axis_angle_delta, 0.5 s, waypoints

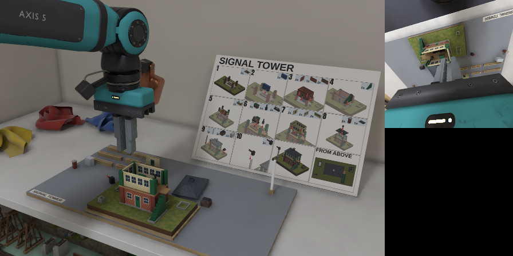R 554 -154 145, 0 -1 -100, 16 99 -1, 12. Camera -62 -475 450, 89 27 -36, 29 -96 2

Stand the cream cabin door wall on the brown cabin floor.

position: 6.0 0.8 1.0; rotation: 0.00 0.00 -1.00 34.3
